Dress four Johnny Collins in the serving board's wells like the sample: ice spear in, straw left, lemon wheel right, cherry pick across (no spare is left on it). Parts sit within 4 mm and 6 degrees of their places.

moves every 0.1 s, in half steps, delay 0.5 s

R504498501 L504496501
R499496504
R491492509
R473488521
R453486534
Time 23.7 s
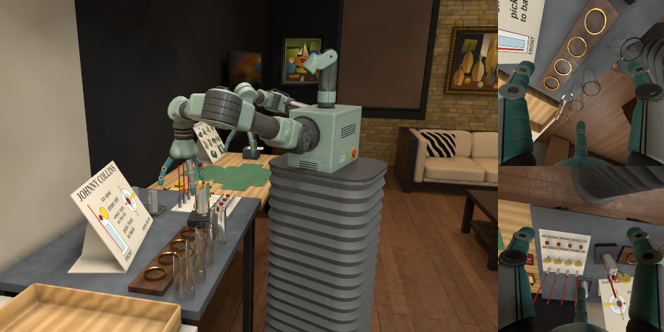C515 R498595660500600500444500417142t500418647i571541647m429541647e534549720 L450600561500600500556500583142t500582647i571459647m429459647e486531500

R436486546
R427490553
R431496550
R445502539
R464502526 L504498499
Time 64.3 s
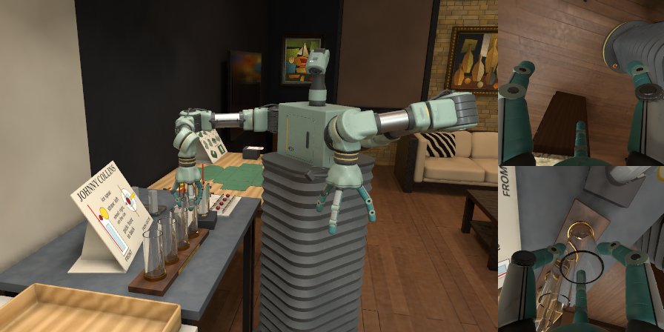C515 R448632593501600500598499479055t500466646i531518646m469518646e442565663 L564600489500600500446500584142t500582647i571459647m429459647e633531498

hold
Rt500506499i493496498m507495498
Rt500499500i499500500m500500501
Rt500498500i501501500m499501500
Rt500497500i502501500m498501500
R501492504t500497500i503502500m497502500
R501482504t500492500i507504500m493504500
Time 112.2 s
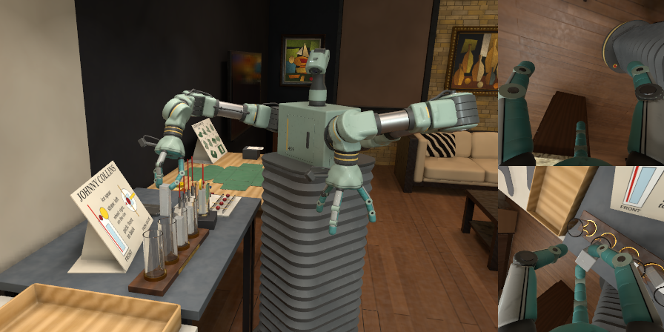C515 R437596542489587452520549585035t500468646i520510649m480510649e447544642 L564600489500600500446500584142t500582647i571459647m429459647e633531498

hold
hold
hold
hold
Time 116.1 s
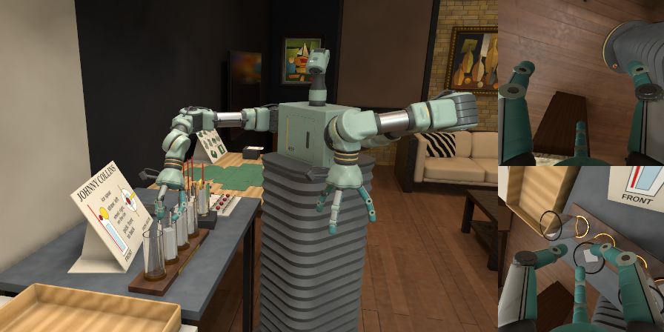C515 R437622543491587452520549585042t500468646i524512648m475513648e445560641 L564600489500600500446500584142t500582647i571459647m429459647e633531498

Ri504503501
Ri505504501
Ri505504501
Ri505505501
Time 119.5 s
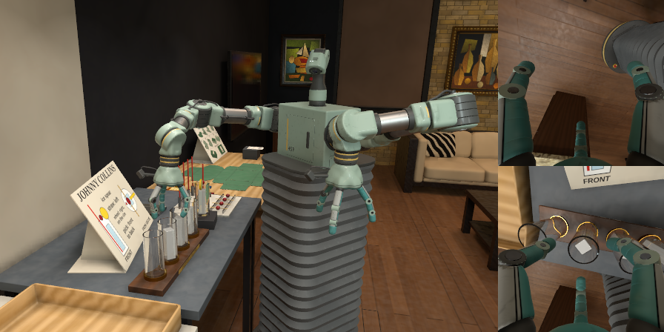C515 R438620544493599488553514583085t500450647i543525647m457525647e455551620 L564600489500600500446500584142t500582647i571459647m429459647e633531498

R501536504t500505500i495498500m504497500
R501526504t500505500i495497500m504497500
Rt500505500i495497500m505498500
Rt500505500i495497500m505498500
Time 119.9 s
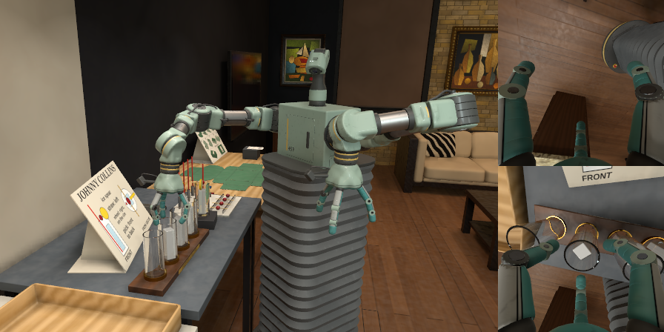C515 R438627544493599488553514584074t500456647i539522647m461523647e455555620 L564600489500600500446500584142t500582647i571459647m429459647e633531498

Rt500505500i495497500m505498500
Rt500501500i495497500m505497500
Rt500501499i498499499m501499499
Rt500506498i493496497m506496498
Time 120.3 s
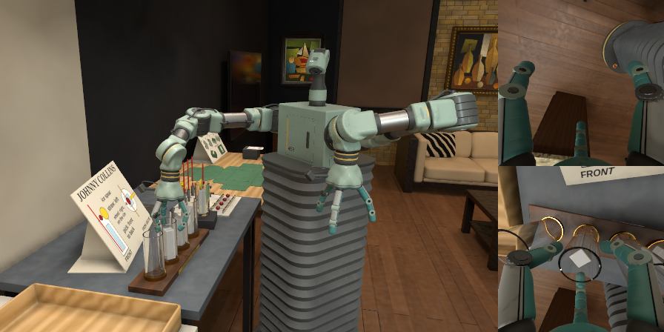C515 R438632544493599488553514584063t500462647i534520647m465520647e454559619 L564600489500600500446500584142t500582647i571459647m429459647e633531498

Rt500511497i488493495m511494496
R502498502t500513497i485491495m515492496
Rm514492496
R502496502500498500500
R501494504500494500500
R501492504500486500500
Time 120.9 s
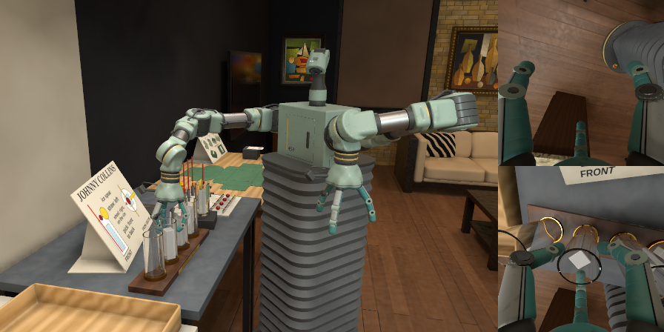C515 R438632544493599488553514584055t500465646i531518646m469518646e454559619 L564600489500600500446500584142t500582647i571459647m429459647e633531498

R499492504500474500500
R499492504500464500500
R499492504500456500500
R499494504500452500500
R499494504498450500500
R499494504498450500500
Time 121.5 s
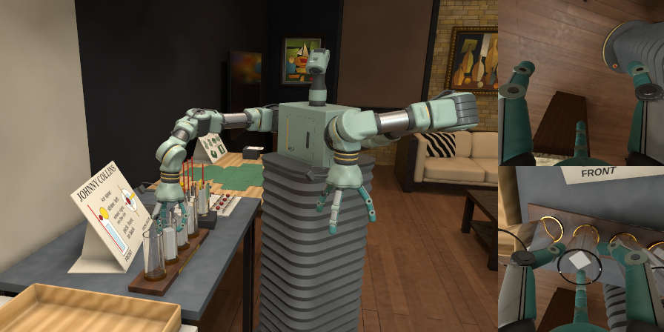C515 R438632544493599488550514585055t500465646i530518646m469518646e454559619 L564600489500600500446500584142t500582647i571459647m429459647e633531498

R499494504498450500500
R499494506500450500500
R501496506500450500500
R501498504500454500500
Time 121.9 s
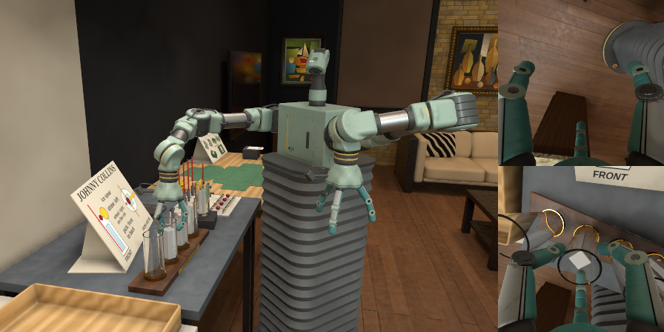C515 R437632544496599487530513594055t500465646i530518646m469518646e454559620 L564600489500600500446500584142t500582647i571459647m429459647e633531498

R501498504500458500500
R501500504500470500500
R501500504
hold
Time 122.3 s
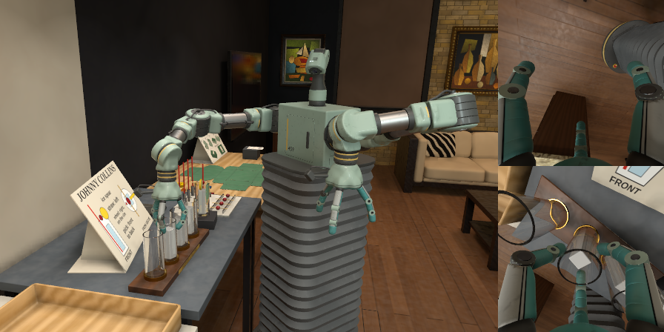C515 R437632544500599486505514599055t500465646i530518646m469518646e454559620 L563600489500600500446500584142t500582647i571459647m429459647e633531498

hold
R501498504498498500500
hold
hold
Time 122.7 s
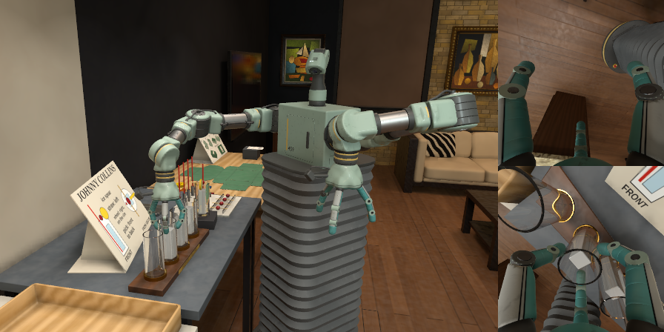C515 R437632544503599487484513598055t500465646i530518646m469518646e455560619 L564600489500600500446500584142t500582647i571459647m429459647e633531498

hold
Rt500509498i490492497m511494497
Rt500503499i497497499m504498499
Rt500499500i501500500m499500500
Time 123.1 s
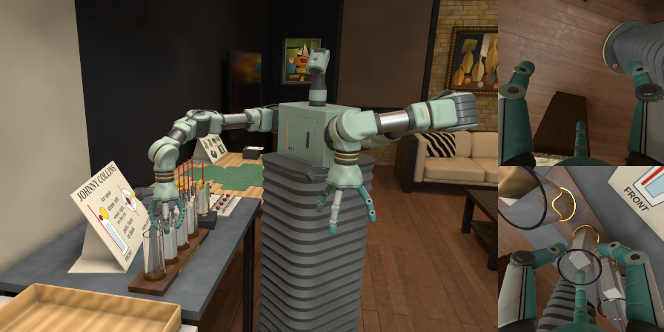C515 R437632544503599487482514597055t500465646i530518646m469518646e454560619 L564600489500600500446500584142t500582647i571459647m429459647e633531498

Rt500498500i502501500m498501500
R501492504t500497500i503502500m497502500
R501482504t500496500i503502500m497502500
R501464504t500489500i509505500m491505500
R502448502t500491500m493505500
R502436502
R501434504
R501442504
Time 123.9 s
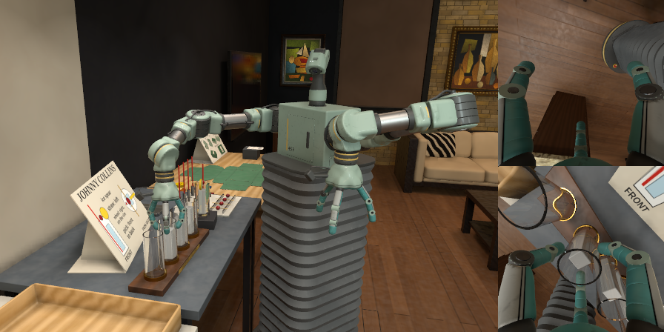C515 R437632544503599486482514597061t500462647i533520646m466519646e454560620 L564600489500600500446500584142t500582647i571459647m429459647e633531498

R501456504i501500500
R501472504
hold
hold
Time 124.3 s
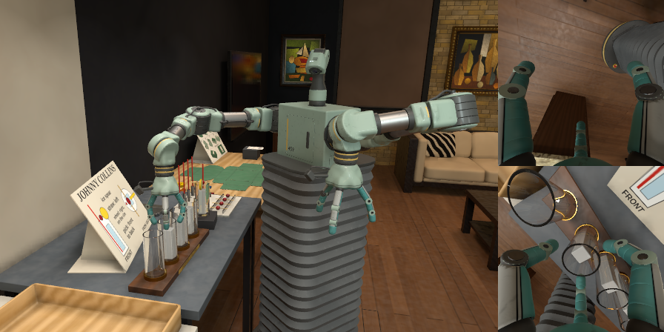C515 R437625544503599486482514597078t500453647i540524646m459524646e454555620 L564600489500600500446500584142t500582647i571459647m429459647e633531498

hold
hold
hold
hold
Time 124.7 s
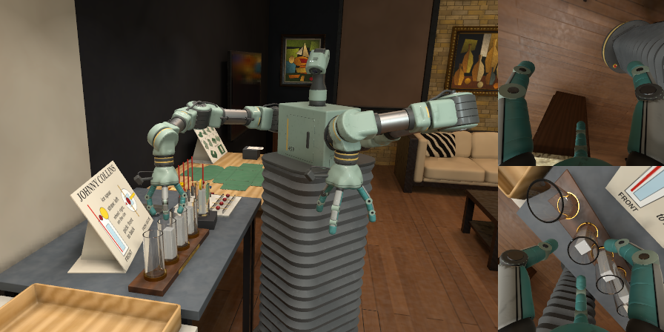C515 R437619544503599486482514597079t500452647i541524646m459524646e455552620 L564600489500600500446500584142t500582647i571459647m429459647e633531498

hold
R501496504
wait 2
R499494520498506500500t500508500i493496500m507496500
R497492540496512499500t500512500i490494500m510494500
R488488575492524501500t500512500i490494500m510494500
R480484606488534500500
R473480632486544500500t500504499i495497499m505497499
R469476645484548500500t500503500i498499500m502498500
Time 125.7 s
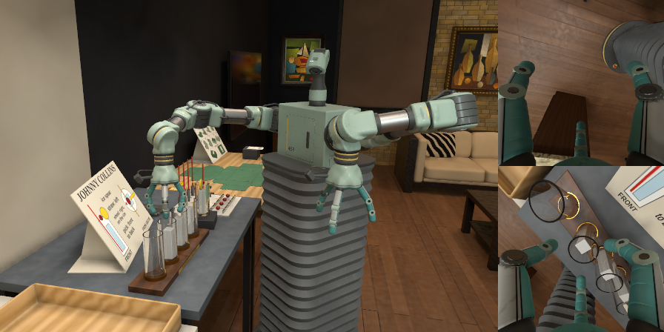C515 R437619544503599486482514597079t500453647i541524646m459524646e454551621 L564600489500600500446500584142t500582647i571459647m429459647e633531498

R465476649482552500500t500502500i497498500m503498500
R461476648482552502500t500506499i493496498m507496498
R457476646481552504500t500501500i499499500m501500500
R452476641483552504500t500505499i494497499m506497499
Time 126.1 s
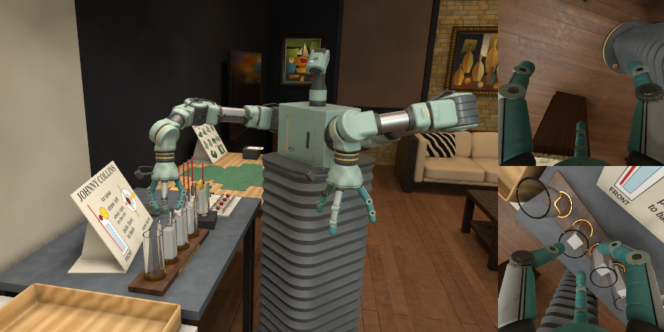C515 R435617554501598482494518598056t500465647i531518646m469518647e448549637 L564600489500600500446500584142t500582647i571459647m429459647e633531498

R448476639483552506500t500499500i502501501m498501501
R442476636483554506500t500499501
R439478633485554508500
R435478631485554508500
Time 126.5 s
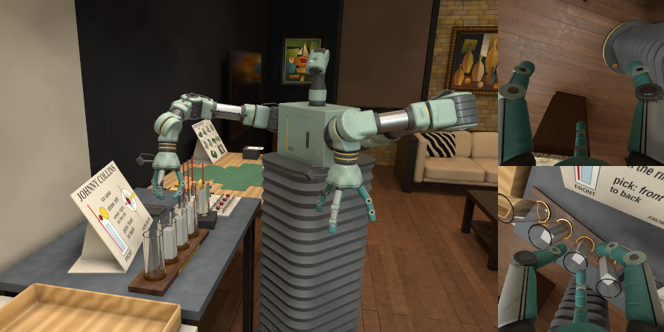C515 R430614575494596474519527594045t500469646i526515645m474515646e443548664 L564600490500600500446500584142t500582647i571459647m429459647e633531498

R432478626487552510500
R426476624487552510500e534508597
R422476619486552512500e534504583
R419476617488552513500e531506571
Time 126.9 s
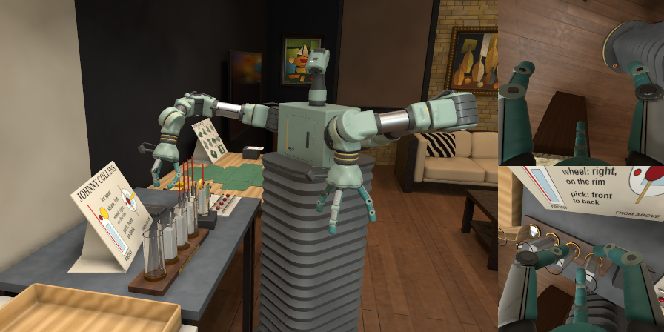C515 R421611596483593468542536583046t500469646i526515646m474515646e446549686 L564600489500600500446500584142t500582647i571459647m429459647e633531498

R415478612490554515500e529510560
R409478609490554515500e526512552
R404480607492554517500e518510535
R400486602492552517500
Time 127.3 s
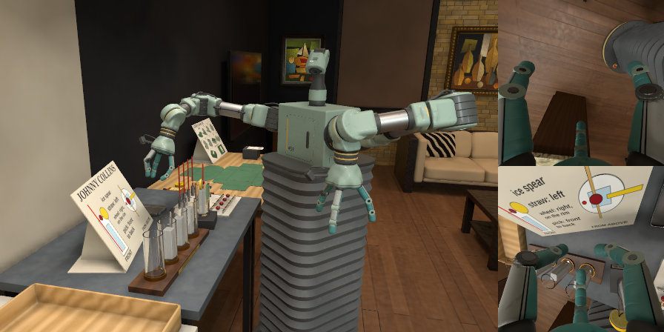C515 R411608614470590468561544566047t500469647i527516646m473516646e451551702 L564600490500600500446500584142t500582647i571459647m429459647e633531498

R397504598494552517500
R395522596494552517500
R394546589496552518500
R393564583498550518500
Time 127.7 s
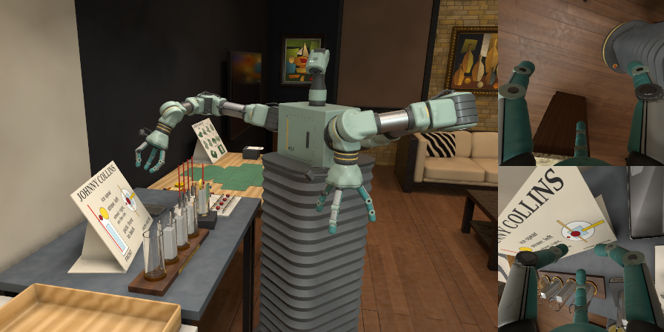C515 R397604631455585473573552544047t500469647i527516646m473516646e455552711 L564600490500600500446500584142t500582647i571459647m429459647e633531498

R396582575498546518500
R398592570500544516500
R403598564500540516500
R410594557500538514500e465548429
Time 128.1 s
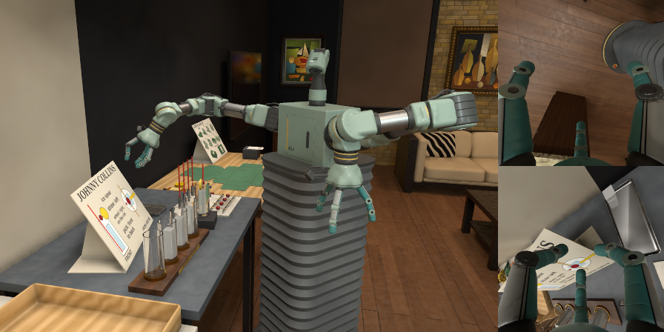C515 R381605646443580484577560522047t500469647i527516646m473516646e456555713 L563600490500600500446500584142t500582647i571459647m429459647e633531498

R426580545500530512500
R446558531501524510500
R467534518
hold
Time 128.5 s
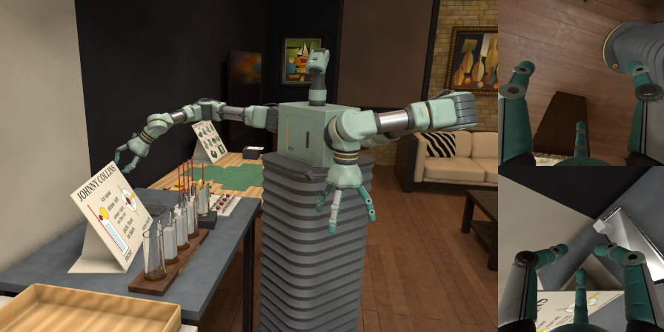C515 R365617658434575498575566502047t500469647i527516646m473516646e452561707 L563600490500600500446500584142t500582647i571459647m429459647e633531498

R496504503
hold
hold
hold
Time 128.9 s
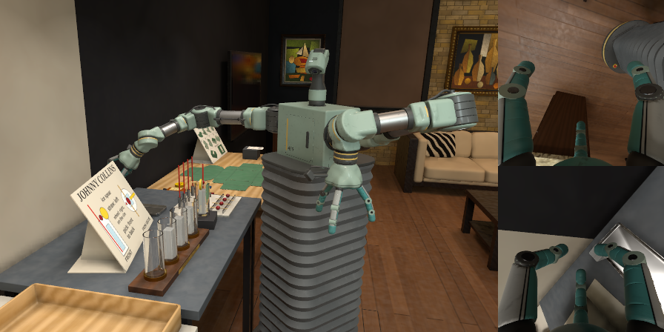C515 R353629665430571509571570491047t500469647i527516646m473516646e449567699 L563600490500600500446500584142t500582647i571459647m429459647e633531498

hold
hold
hold
hold
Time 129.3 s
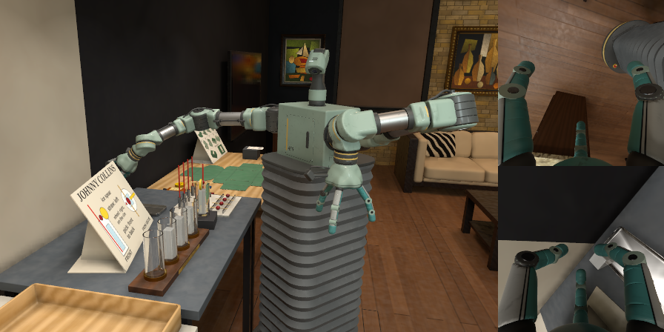C515 R352630666430570511570571490047t500469647i527516646m473516646e449568698 L563600490500600500446500584142t500582647i571459647m429459647e633531498

hold
R504496501
hold
R502496498
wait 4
R504502501
R504508501
R504520499
R502530496
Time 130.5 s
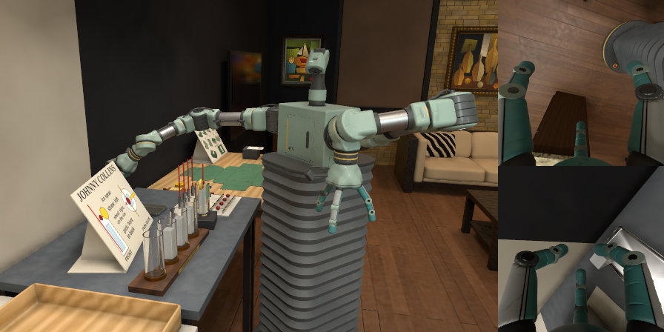C515 R352630665430570511570571490047t500469647i527516646m473516646e449568698 L563600490500600500446500584142t500582647i571459647m429459647e633531498

R502538498
R502542498
R502536498
R502526500
R502514500
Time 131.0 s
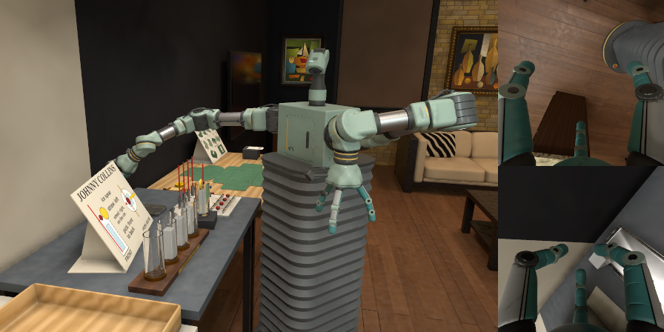C515 R352632665430570511570571490047t500469647i527516646m473516646e448569698 L563600490500600500446500584142t500582647i571459647m429459647e633531498

hold
hold
hold
R504498502
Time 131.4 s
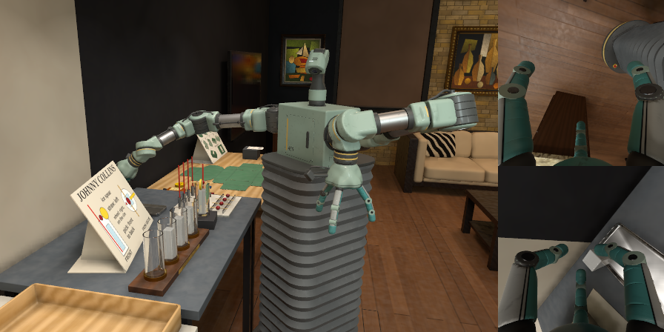C515 R352638665430570511570571490047t500469647i527516646m473516646e448572696 L563600490500600500446500584142t500582647i571459647m429459647e633531498

hold
Ri497498501m504498501
hold
Ri497498501
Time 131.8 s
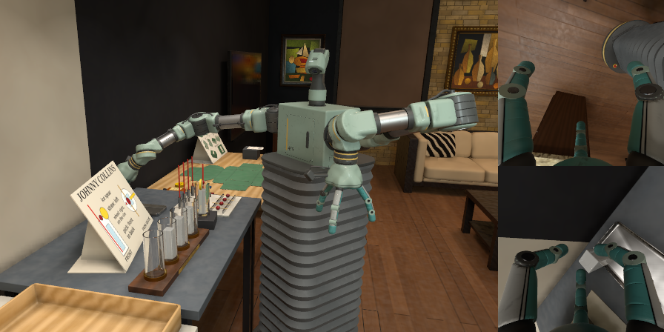C515 R352640665430570511570571490047t500469647i527516646m473516646e448573696 L563600490500600500446500584142t500582647i571459647m429459647e633531498

Ri496498501m504498501
Rm504498501
Ri496498501
Ri496498501m504498501
Ri496498500m505497500
Ri495497500
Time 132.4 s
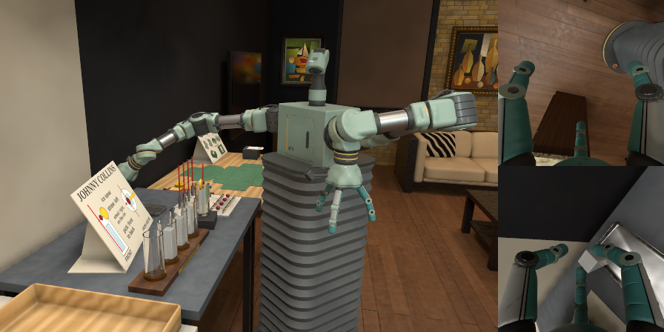C515 R352640665430570511570571490042t500469647i524514647m476514647e448573696 L563600490500600500446500584142t500582647i571459647m429459647e633531498

Ri494497499m506497498
Rm506497498
hold
Ri495499499
